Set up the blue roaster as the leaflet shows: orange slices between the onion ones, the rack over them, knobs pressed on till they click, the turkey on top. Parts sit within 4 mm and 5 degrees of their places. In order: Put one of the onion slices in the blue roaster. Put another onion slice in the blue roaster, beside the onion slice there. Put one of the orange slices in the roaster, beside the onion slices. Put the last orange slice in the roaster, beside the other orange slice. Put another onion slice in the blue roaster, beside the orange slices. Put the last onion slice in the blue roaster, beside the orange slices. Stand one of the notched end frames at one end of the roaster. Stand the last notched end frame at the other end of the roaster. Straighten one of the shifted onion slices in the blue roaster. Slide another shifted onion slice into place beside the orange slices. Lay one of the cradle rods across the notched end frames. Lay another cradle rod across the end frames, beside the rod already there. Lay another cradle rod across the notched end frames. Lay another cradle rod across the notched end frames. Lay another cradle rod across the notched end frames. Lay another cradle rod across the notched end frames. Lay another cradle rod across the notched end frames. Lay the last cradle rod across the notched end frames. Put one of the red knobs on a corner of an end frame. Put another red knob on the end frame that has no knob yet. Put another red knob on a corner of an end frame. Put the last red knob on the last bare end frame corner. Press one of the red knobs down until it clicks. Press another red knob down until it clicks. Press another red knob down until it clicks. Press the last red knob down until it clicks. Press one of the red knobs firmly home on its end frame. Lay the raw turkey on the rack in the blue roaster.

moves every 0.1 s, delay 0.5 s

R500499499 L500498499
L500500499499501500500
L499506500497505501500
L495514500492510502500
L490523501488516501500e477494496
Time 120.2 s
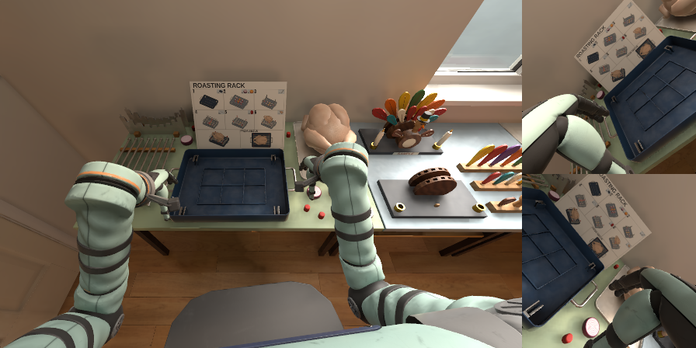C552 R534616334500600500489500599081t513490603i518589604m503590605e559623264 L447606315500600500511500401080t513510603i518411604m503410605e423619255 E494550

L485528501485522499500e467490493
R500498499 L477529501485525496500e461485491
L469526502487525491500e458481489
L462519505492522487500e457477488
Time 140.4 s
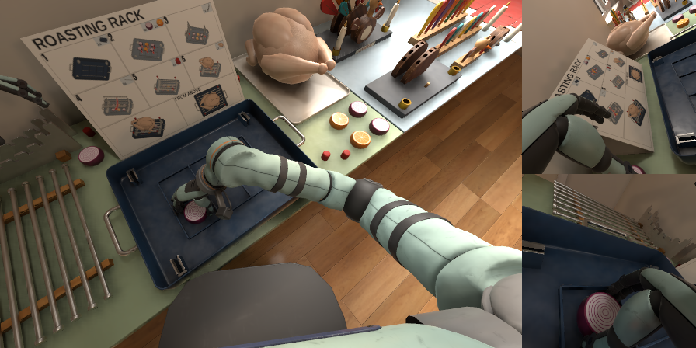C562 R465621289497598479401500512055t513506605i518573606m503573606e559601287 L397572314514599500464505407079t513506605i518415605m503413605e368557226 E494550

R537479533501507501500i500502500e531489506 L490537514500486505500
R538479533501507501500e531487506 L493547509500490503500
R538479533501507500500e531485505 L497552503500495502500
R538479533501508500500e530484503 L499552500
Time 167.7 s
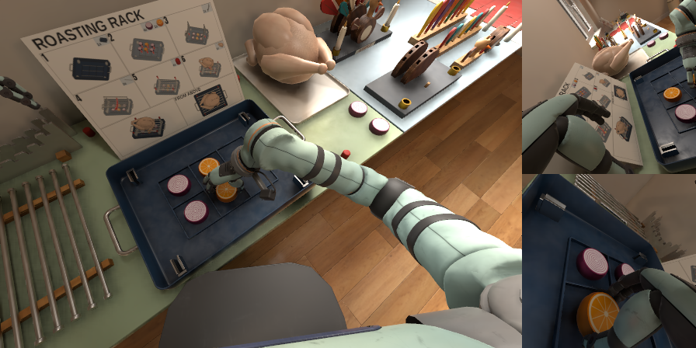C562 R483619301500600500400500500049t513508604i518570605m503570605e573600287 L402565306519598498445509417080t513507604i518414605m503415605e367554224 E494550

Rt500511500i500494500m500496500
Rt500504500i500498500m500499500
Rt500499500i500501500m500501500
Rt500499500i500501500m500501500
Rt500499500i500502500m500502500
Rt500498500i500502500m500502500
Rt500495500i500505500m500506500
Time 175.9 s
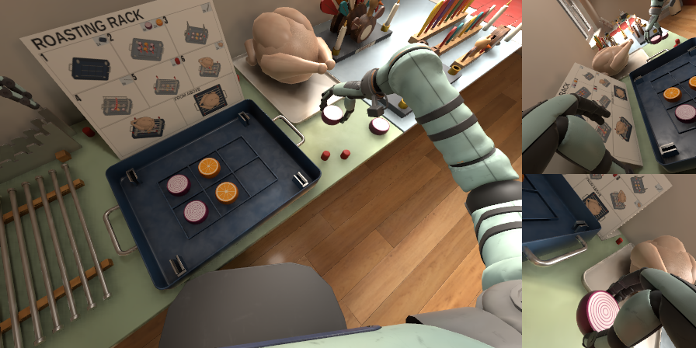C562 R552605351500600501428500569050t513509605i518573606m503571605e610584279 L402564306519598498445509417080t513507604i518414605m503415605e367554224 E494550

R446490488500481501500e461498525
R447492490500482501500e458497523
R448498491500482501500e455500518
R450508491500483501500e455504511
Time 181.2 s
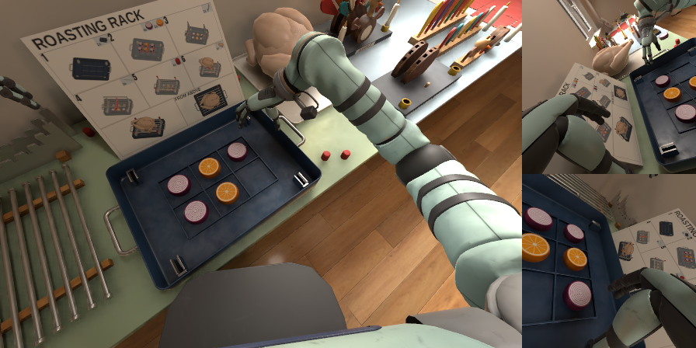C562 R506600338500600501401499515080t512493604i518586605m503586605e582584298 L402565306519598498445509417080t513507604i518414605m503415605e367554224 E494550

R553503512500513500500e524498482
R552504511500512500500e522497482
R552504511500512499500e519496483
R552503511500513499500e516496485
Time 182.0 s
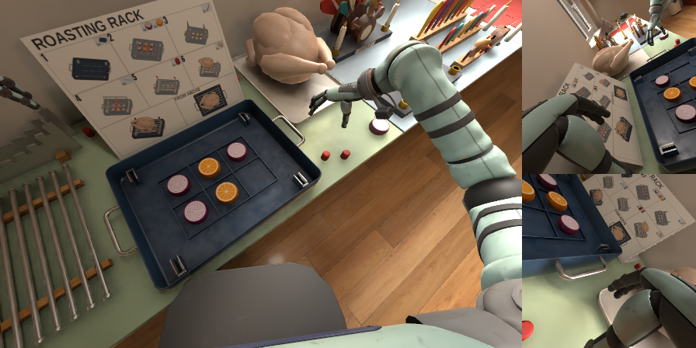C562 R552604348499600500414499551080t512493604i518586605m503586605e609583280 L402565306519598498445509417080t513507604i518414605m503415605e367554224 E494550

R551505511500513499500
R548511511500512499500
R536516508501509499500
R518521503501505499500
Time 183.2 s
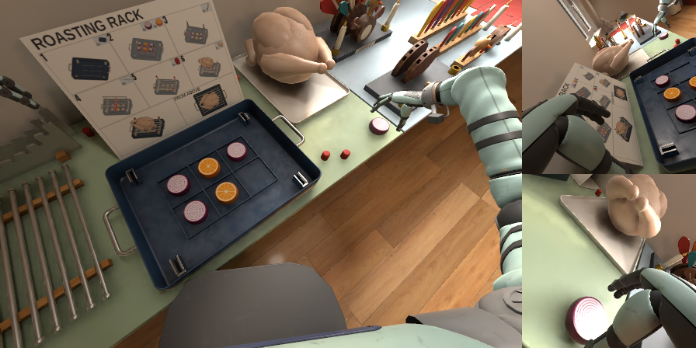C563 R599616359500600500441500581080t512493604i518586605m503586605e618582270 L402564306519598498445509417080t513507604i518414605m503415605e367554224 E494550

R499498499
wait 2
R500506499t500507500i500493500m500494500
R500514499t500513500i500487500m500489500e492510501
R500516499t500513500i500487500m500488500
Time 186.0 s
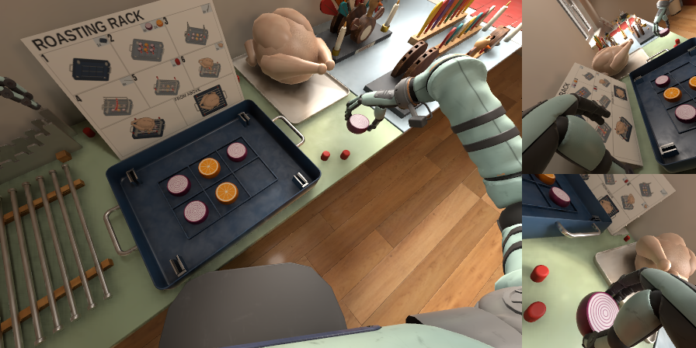C562 R569606346500600500421500561050t513509605i518571605m503571605e618582269 L402565306519598498445509417080t513507604i518414605m503415605e367554224 E494550

R451491477500486501500e479502521
R451490476500486501500e475502523
R452490476500487501500e472502524
R452492477500487500500e469503523
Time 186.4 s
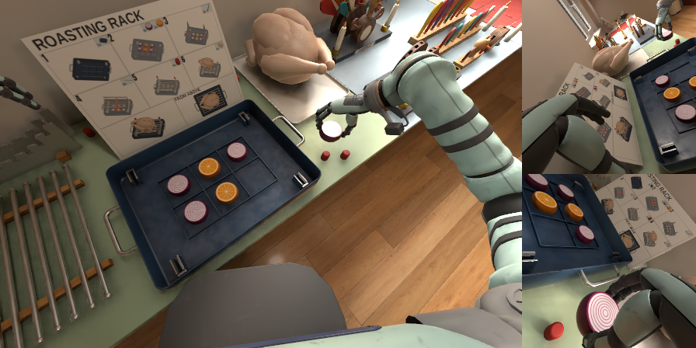C562 R547602336500600501410500543050t513509605i518571605m503571605e615582274 L402565306519598498445509417080t513507604i518414605m503415605e367554224 E494550

R452500477500487500500
R455510478500487501500
R466525483500490501500
R477537489500493501500e478529488
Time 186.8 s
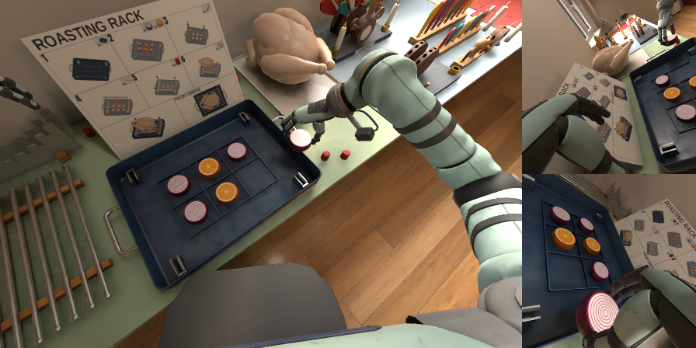C562 R528599327500600501403500526050t513509605i518571605m503571605e606583284 L402565306519598498445509417080t513507604i518414605m503415605e367554224 E494550

R489536493
R497527497500499501500
R500514499
R501504499
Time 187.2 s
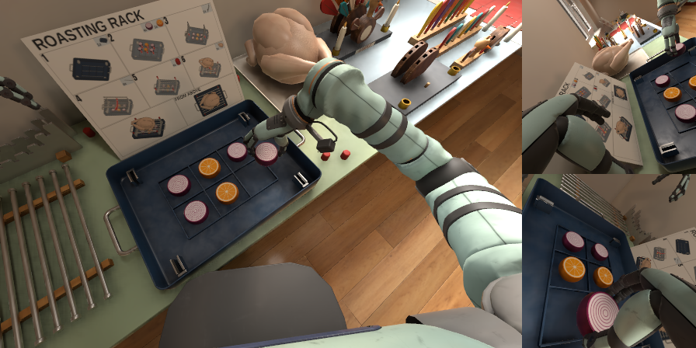C562 R507600317501600501400501506050t513509605i518571605m503571605e592586292 L402565306519598498445509417080t513507604i518414605m503415605e367554224 E494550

hold
hold
R501498499
hold
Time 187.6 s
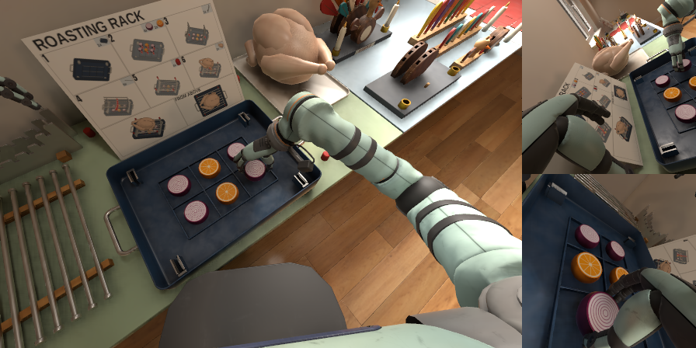C562 R501616315500600500400500500050t513509605i518571605m503571605e586596287 L402565306519598498445509417080t513507604i518414605m503415605e367554224 E494550

hold
R502498499
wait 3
R500504500
R500510501
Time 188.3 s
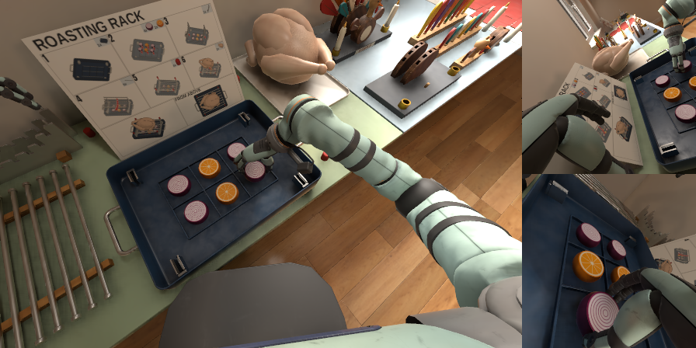C562 R501617315500600500400500500050t513509605i518571605m503571605e586597286 L402565306519598498445509417080t513507604i518414605m503415605e367554224 E494550

R501512501
R501510500
R501506499
hold
hold
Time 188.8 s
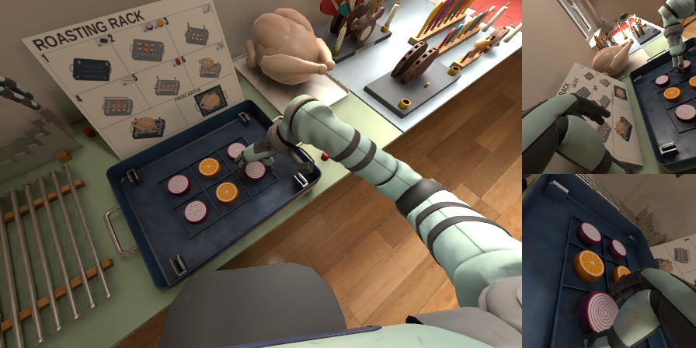C562 R501617315500600500400500500050t513509605i518571605m503571605e586597286 L402565306519598498445509417080t513507604i518414605m503415605e367554224 E494550

E502499
E519489
E546472
E571457
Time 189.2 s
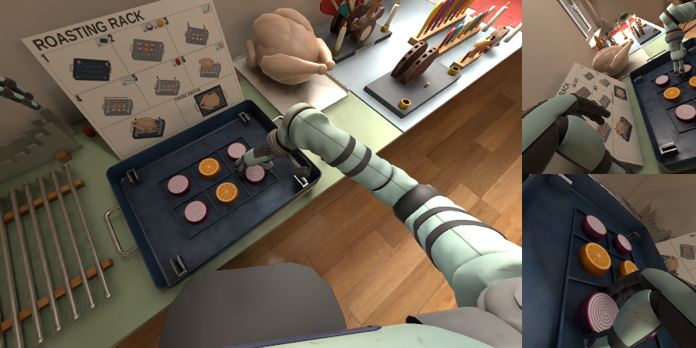C562 R501622315500600500400500500050t513509605i518571605m503571605e585599284 L402565306519598498445509417080t513507604i518414605m503415605e367554224 E494550

E580452
E566460
hold
hold
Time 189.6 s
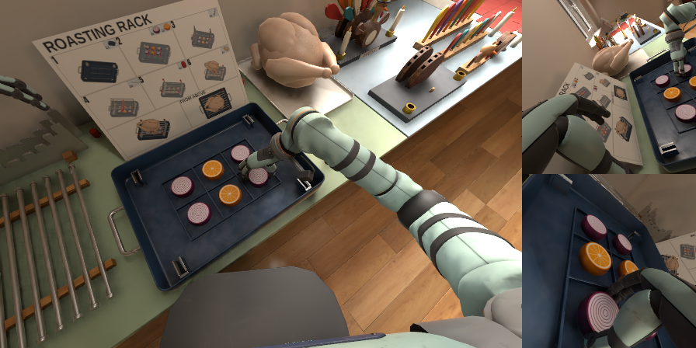C562 R502623315500600500400500502050t513509605i518571605m503571605e586599282 L403565308519598498443509418080t513507604i518414605m503415605e367554226 E495550

hold
hold
hold
hold
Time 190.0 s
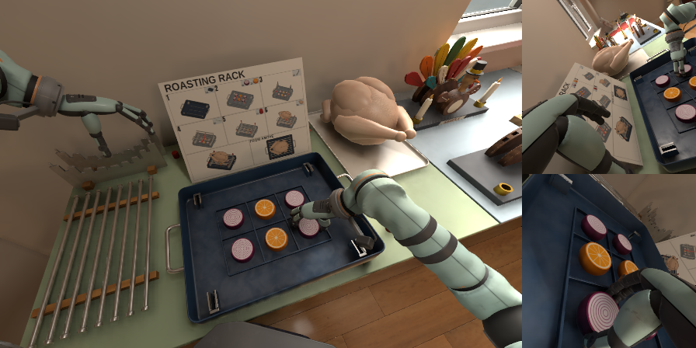C550 R529626307500600500406500533050t513509605i518571605m503571605e598603249 L433569332518598492420509441080t513507604i518414605m503415605e373558266 E514538

hold
Rt501508500i500494500m500498500 L494503502500496501500t500494500i500506500m500505500
R500498499t500501500i500499500m500499500 L487509507500491502500t500488500i500512500m500510500
R500496499t500499500i500501500m500501500 L481515510500486502500t500488500i500512500m500512500
R500493499t500499500i500502500m500502500 L477518513500483503500t500489500i500512500m500512500
R501488499t500499500i500502500m500503500 L475519514500483504500t500487500i500513500m500512500
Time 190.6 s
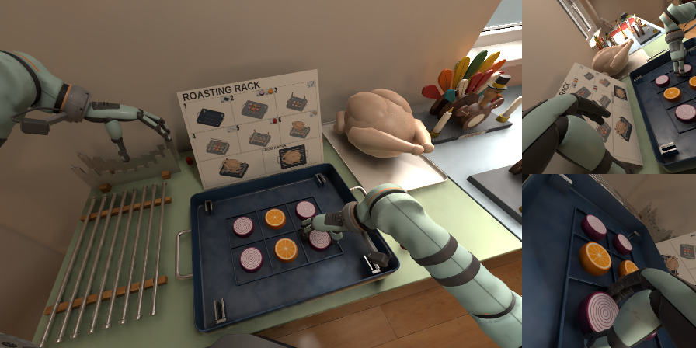C549 R532627306500600500407500537050t513509605i518571605m503571605e599603246 L437569334517598491418509443080t513507604i518414605m503415605e374558270 E516537

R502484499t500498500i500503500m500503500e502495506 L475519514500482504500t500487500i500512500m500512500
R505481498500501500500t500492500i500507500m500507500 L476519514500482503500t500496500i500501500m500505500
R511479496500503501500t500487500i500512500m500512500 L476519514500482503500t501490498i500506499m500504499
R524476493499506502500i499509500m500509500 L475519514500482504500t500499500i500503500m500503500e501508498
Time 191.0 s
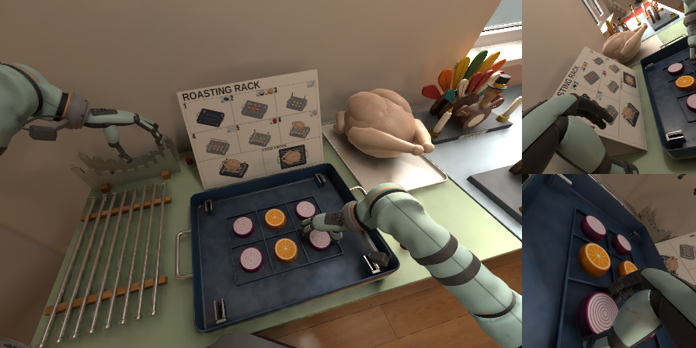C549 R532626306500600500407500537053t513507605i518572605m503572606e599603246 L430575338516598493428507431057t513496605i518427605m503426605e373561268 E516537

R537475490499509502500 L475519514500482504500t500497500i500504500m500504500
R542474489499511503500 L476518514500482504500t500488498i499508499m501505499
R543474488499512503500e528484475 L476519514500482504500t500499500i500501500m500501500
R544474488498512503500e525483474 L475519514501482504500t500493498i500505499m500503499
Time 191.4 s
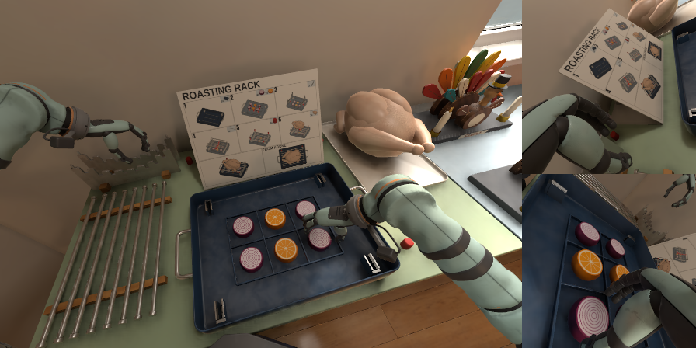C549 R533620306500600501407500537060t512504605i518576605m503576606e601600248 L420583344514599496446504416034t513484605i518438605m503437605e372564264 E516537

R544474489498511503500e524480473 L475519515501482504500t500505501i500497501m500499501
R543473489498511503500e522478473 L475519515500482504500
R543474489498511503500 L476519515500482504500
R543474489499511503500 L476519514500482504500
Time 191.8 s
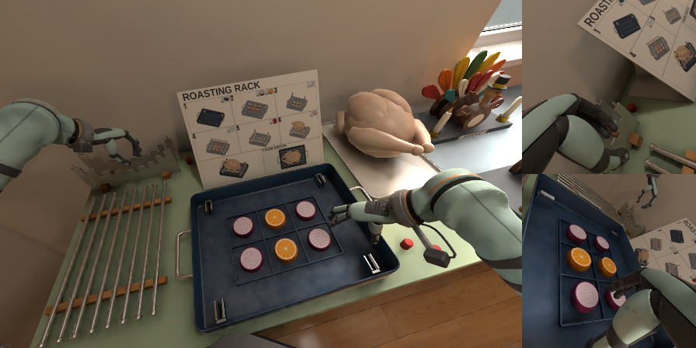C549 R549608302496600500414496551080t512493604i517585605m503585606e612594241 L407593352509600498474500404020t513476604i517444605m504442605e372567263 E516537

R544473489499512502500 L477519513501483503500
R544473488498512502500e512478473 L484518509501487503500
R543474488498511503500e508481475 L491515505500493502500
R543474489499511503500e507481476 L496508502500497501500
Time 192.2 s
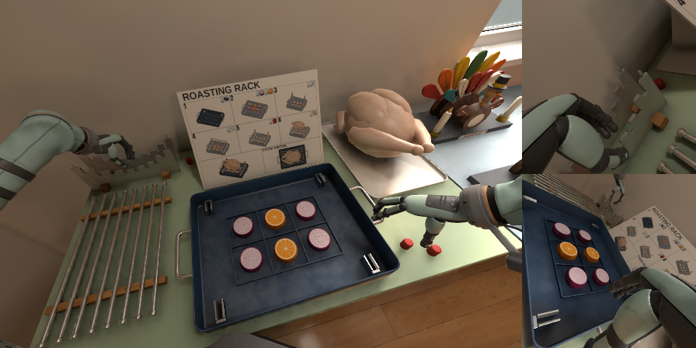C549 R565598298492600499423494564080t512493604i517585605m503585606e623585228 L397602359505600499497500400023t513478604i517443605m503442605e373569265 E516537

R544474489499511502500e505482479
R543474488498511502500 L500499499
R541475489498511503500
R533480491499509502500
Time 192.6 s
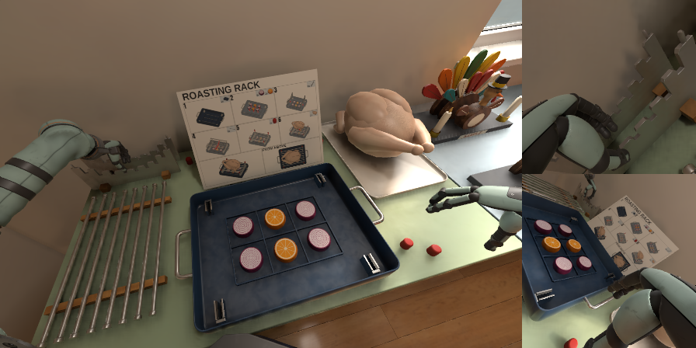C549 R586585292486599499437492578080t512493604i517585605m503585606e630575215 L387612365501600500522500403025t513480604i517442606m504441606e376572269 E516537

R523486493499506501500
R512492496499504500500
R504497499
hold
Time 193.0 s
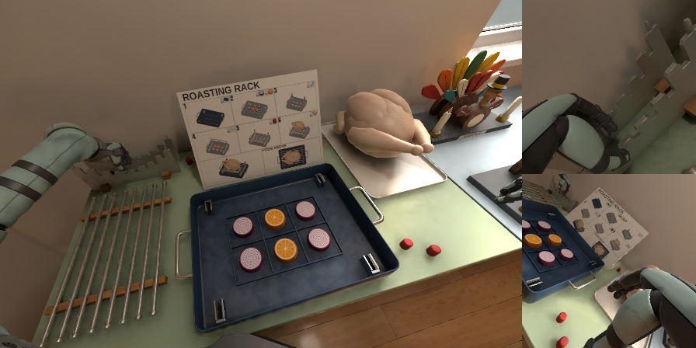C548 R604574288482598500451491587080t512493604i517585605m503585606e632567205 L386613365500600500524500403025t513480604i517442606m504441606e376573270 E516537

hold
hold
hold
hold
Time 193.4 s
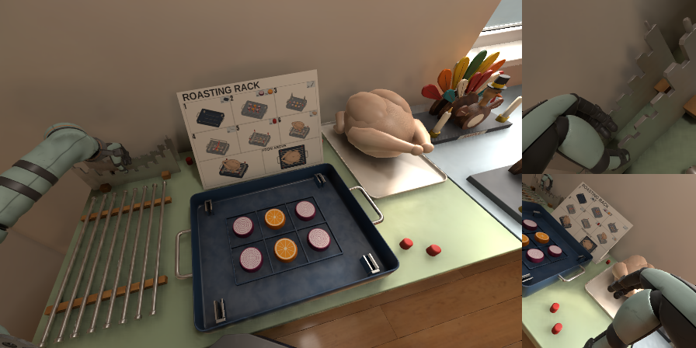C548 R612570286480598501459491591080t512493604i517585605m503585606e632562201 L386613365500600500524500403025t513480604i517442606m504441606e376573270 E516537

R499499498
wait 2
R500499499
hold
L500504500t500495500i500506500m500506500
L500512501
L500516501t500495500i500507499m500506499
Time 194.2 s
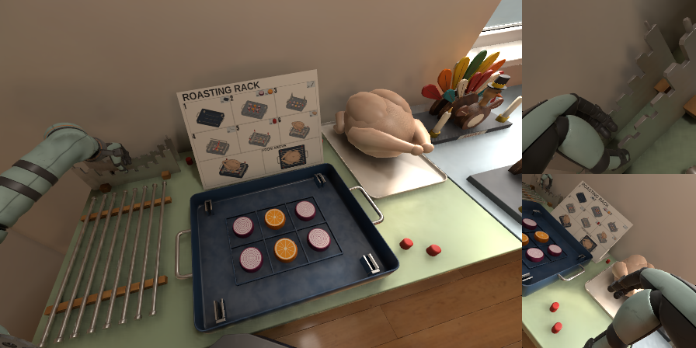C549 R613570286481598501459491591080t512493604i517585605m503585606e632562200 L386613365500600500524500403025t513480604i517442606m504441606e376573270 E516537

L500515500501500500500t500496500i500507499m500506499
L500510499t499496500m500505500
L500504499t499496500i500504500m500505500
Lt500496500i500499500m500505500
Lt500496500m500505500
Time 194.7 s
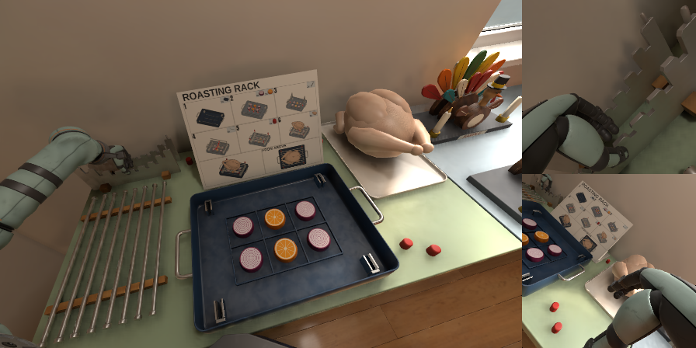C548 R613570286481598501459491591080t512493604i517585605m503585606e632562201 L386617366500600500524500403016t513476604i517447606m504446606e377575270 E516537

Lt500495500m500500499
Lt501494498i500504499m500503498
Lt503479490i499514494m500508495
Lt505468481i499522489m501515493
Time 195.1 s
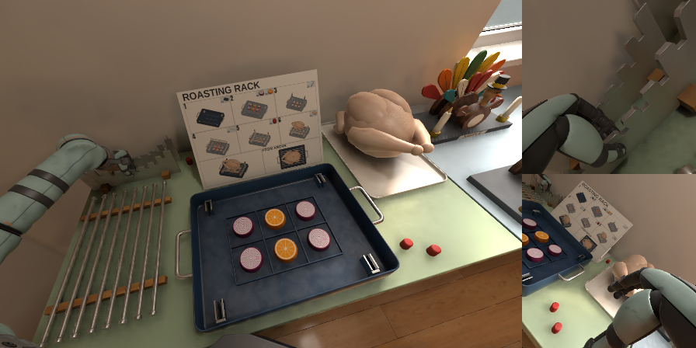C549 R613570286481598501459491591080t512493604i517585605m503585606e632562200 L386622366500600500524500403006t512471604i517453605m504453605e378578270 E516537

Lt506465477i499523487m501516491
hold
Li499523487m502516491
Lt505466478
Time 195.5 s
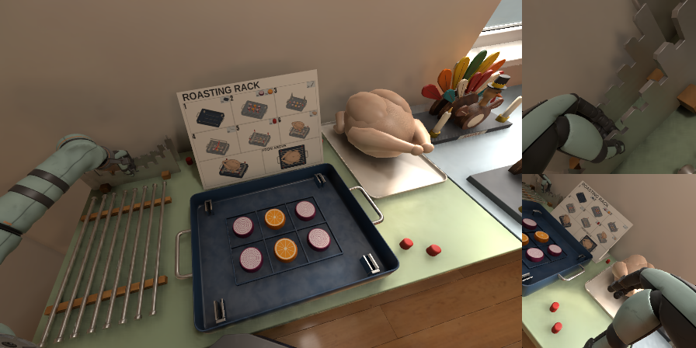C549 R613570286481598501459491591080t512493604i517585605m503585606e632562200 L386622366500600500524500403002t513468604i517453605m503453605e378578270 E516537

hold
L501497499
hold
hold
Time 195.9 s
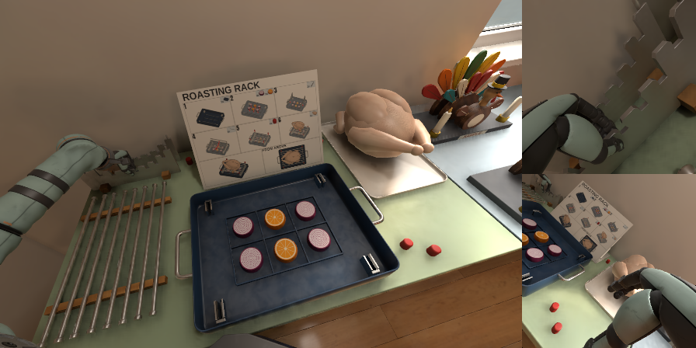C549 R613570286481598501459491591080t512493604i517585605m503585606e632562200 L386622366500600500524500403000t513466603i517454604m504454605e378578270 E516537

hold
L500484498
L500470498
L501457498
L501446499
L503442498500501500500e496474506
L507443497500502500500
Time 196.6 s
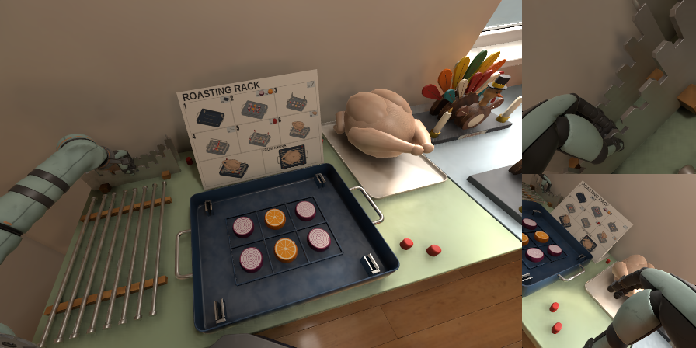C549 R613570286481598501459491591080t512493604i517585605m503585606e633562200 L387621366500600500524500403000t513466603i518454604m504454605e378578270 E516537

L513445495500503500500
L520447493500505500500
L529452491500508500500
L537458489500510499500
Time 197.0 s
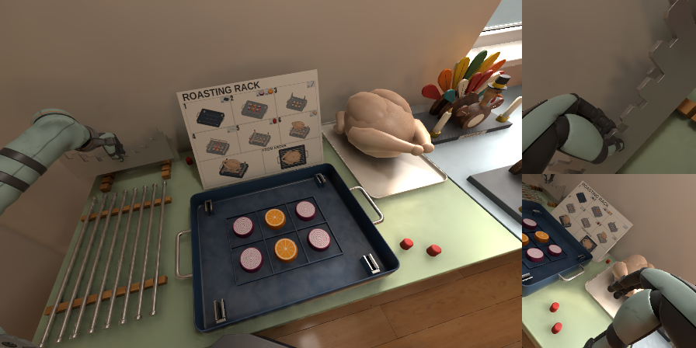C549 R613570286481598501459491591080t512493604i517585605m503585606e632562200 L387602366500600501524501403000t514466603i518454604m504454605e376568271 E516537

L543468487500512499500
L548477485500514499500e504491508
L551486484500515499500
L552492485500515499500
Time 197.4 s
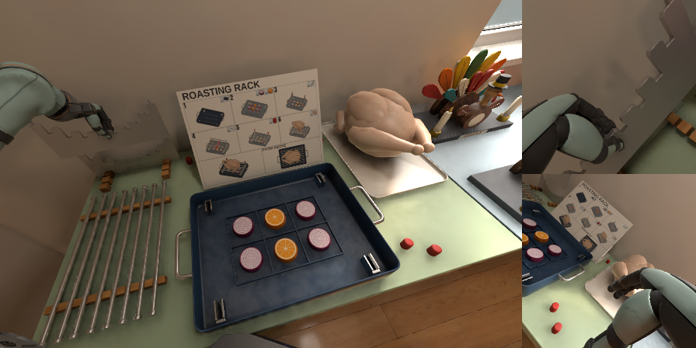C549 R613569286481598501459491591080t512493604i517585605m503585606e633562200 L394579364500600501517501402000t514466603i518454604m504455605e374556272 E516537

L553497484500515499500e508502515
L553501484500515499500e510510519
L553502484501515499500e513513522
L553502484501515499500
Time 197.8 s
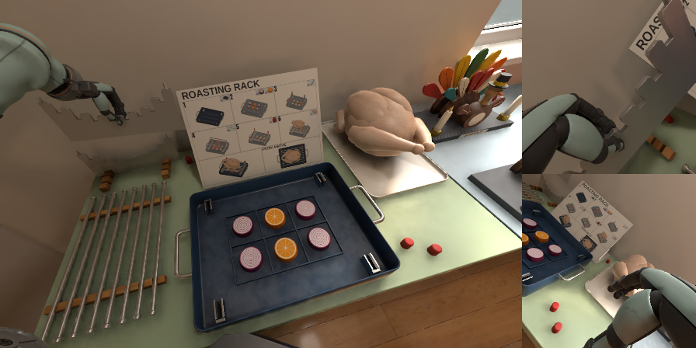C549 R612569285481598501459491591080t512493604i517585605m503585606e632561200 L413567358500600501498501400000t514466603i518454604m504455605e375547274 E516537

L553502485500515499500
L553503485500515499500
L554502484500515498500t503466478
L554502484500515498500e529517529
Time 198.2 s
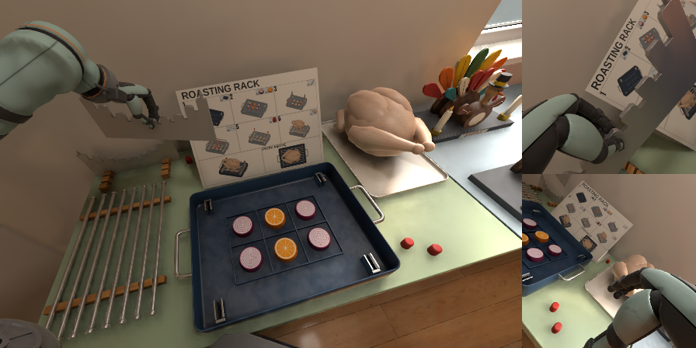C549 R612569285481598501459491591080t512493604i517585605m503585606e632562200 L434567352500600501479501402000t514466603i518454604m504455605e378548280 E516537

L553502484501515499500e534518529
L553502484501515499500
L553502484500515499500
L553502485500515499500
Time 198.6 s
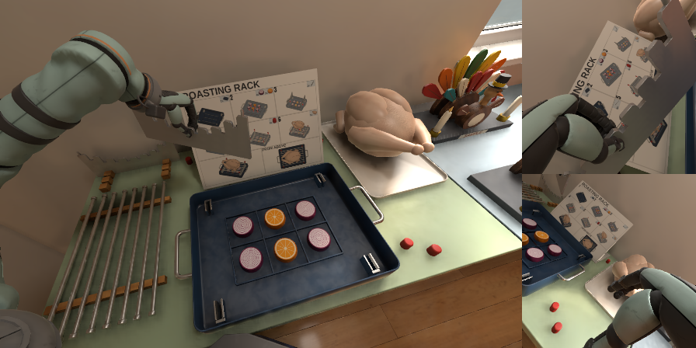C549 R612570286481598501459491591080t512493604i517585605m503585606e632562200 L457570346501600502458502409000t514466603i518454604m504455605e386553291 E516537

L553502485501515499500e544514521
L553502484501515499500
L552502484500514499500
L552502484500515498500
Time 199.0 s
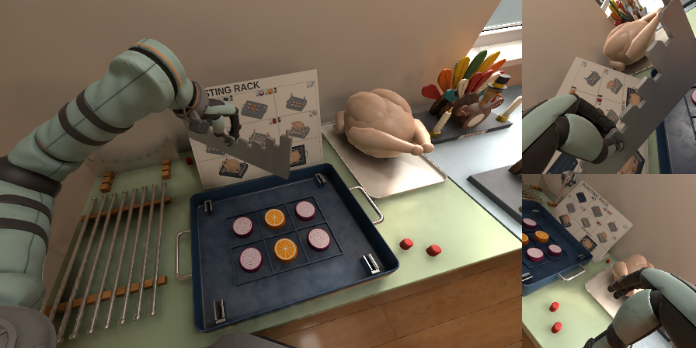C549 R612570286481598501459491591080t512493604i517585605m503585606e632562200 L483572339502600502437503423000t514466603i518454604m504455605e399559303 E516537

L552503484501515498500e548513507
L552505484501514499500
L550511485501514499500
L547518486501514499500
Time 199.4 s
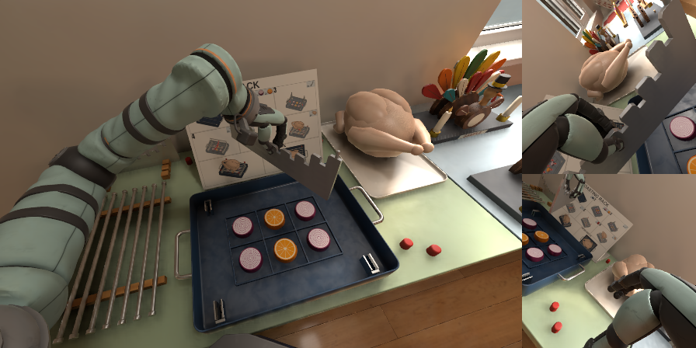C549 R612570286481598501459491591080t512493604i517585605m503585606e632562200 L506574333502600502421503439000t514466603i518454604m504455605e418563312 E516537

L540529488500512499500
L532538490500509498500t502467479
L521545493501506498500e516535484
L512547495501504499500
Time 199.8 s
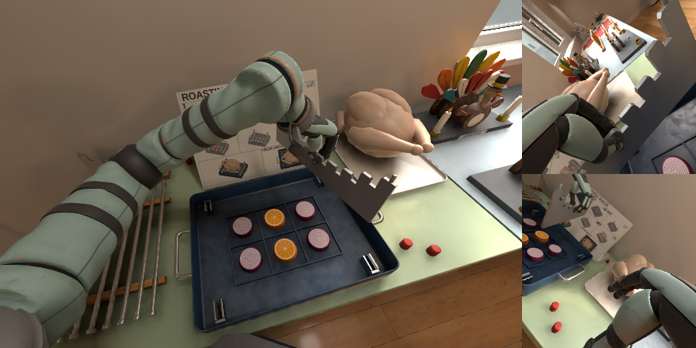C549 R612570286481598501459491591080t512493604i517585605m503585606e632562200 L527577327503600501411503455000t514466603i518454604m504455605e439567316 E516537

L505539497
L501528498
L499514498
hold
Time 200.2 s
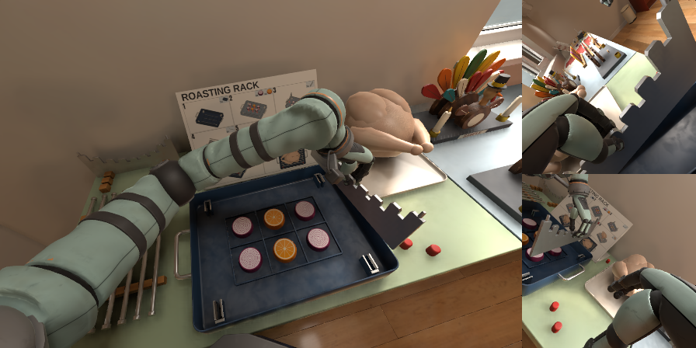C549 R612570286481598501459491591080t512493604i517585605m503585606e632562200 L545590322504600501404504471000t514466603i518454604m504455605e453575313 E516537

hold
L499498500
hold
hold
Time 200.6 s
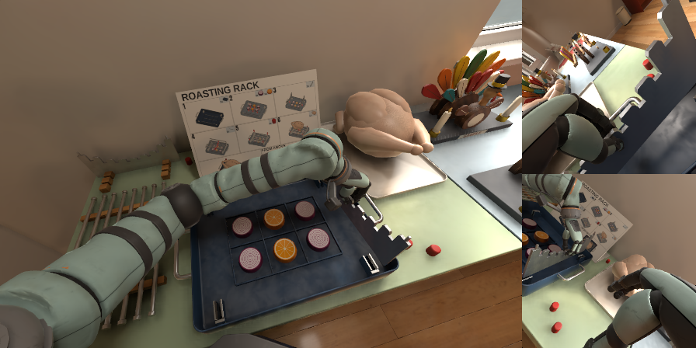C549 R612570286481598501459491591080t512493604i517585605m503585606e632562200 L549607321504600501403504475000t514466603i518454604m504455605e455587307 E516537

L498498500499502498500
L497498501497505497500
L497499501497506497500
L497499501497505497500
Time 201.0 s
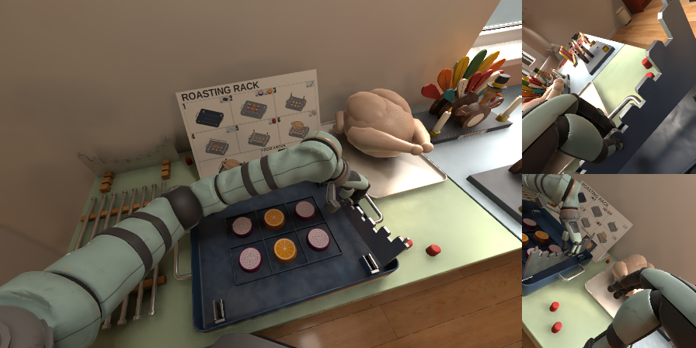C549 R612570286481598501459491591080t512493604i517585605m503585606e632562200 L549609321505600501403505475000t514466603i518454604m504455605e454588307 E516537

L498500500
L498501499499501500500
L499503498
L499505499
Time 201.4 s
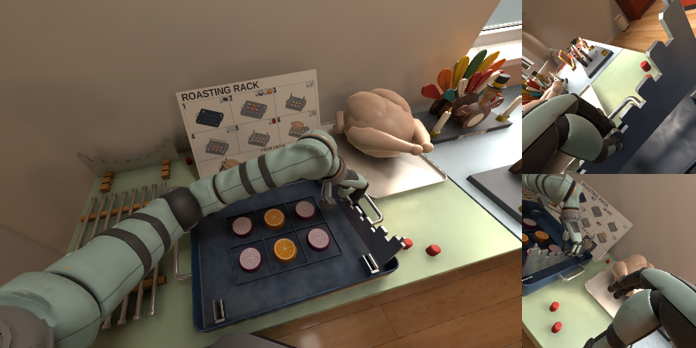C549 R612570286481598501459491591080t512493604i517585605m503585606e632562200 L549609322507600498402507479000t514466603i518454604m504455605e453588307 E516537

L498504500
L498502502
L498500503
L498499503
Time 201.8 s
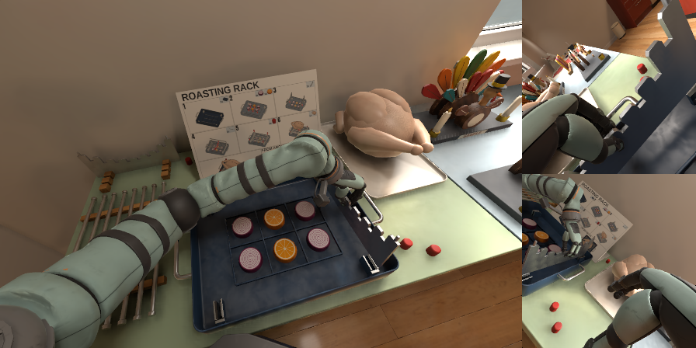C549 R612570286481598501459491591080t512493604i517585605m503585606e632562200 L548611322509600495402508483000t514466603i518454604m504455605e453589306 E516537

L498500501502500500500
L498502499503500500500
L499503499503500501500
L499504499
